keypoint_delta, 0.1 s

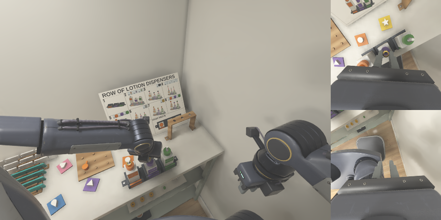R 231 457 159, 0 100 0, 99 0 17, 20. L -66 558 316, 3 97 26, 99 0 -12, 18. Base. Camera 697, 0 69 72, 100 0 0

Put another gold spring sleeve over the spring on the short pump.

R500500500500500500500500500 L499505499496500501505500500 B500500500
